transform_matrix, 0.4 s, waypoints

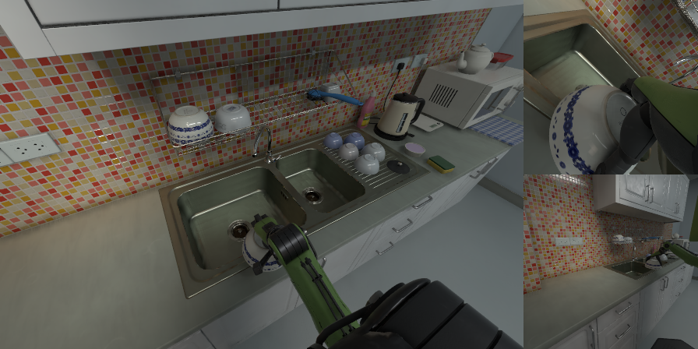R 415 -222 87, 3 -18 -98, 100 1 3, 96, tips 15 -19 118, 21 124 112, 4 123 114, -13 117 115. Base. Head -29 43. Camera 122 -41 702, 64 -35 -68, -48 -88 0
matrix: -0.010 1.000 0.027 0.415 0.984 0.014 -0.177 -0.222 -0.178 0.025 -0.984 0.087; gripper: 0.096; thumb: 0.015 -0.019 0.118; index: 0.021 0.124 0.112; middle: 0.004 0.123 0.114; ring: -0.013 0.117 0.115
base: 0.000 0.000 0.000
head: -0.500 0.750

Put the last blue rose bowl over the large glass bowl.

matrix: -0.011 1.000 0.028 0.416 0.984 0.015 -0.177 -0.220 -0.177 0.025 -0.984 0.088; thumb: 0.015 0.009 0.125; index: 0.020 0.105 0.120; middle: 0.004 0.112 0.117; ring: -0.012 0.112 0.117
base: 0.000 0.000 0.188
